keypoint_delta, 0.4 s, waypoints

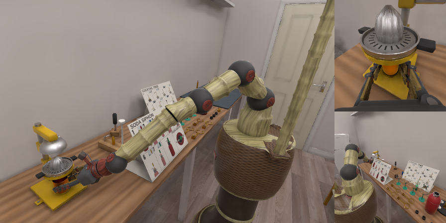R -403 600 574, -86 50 8, 8 -1 100, 54. Base. Camera 652, 3 39 92, 100 -7 0

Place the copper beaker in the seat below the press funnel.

R499503501501499504500499494 B500500500
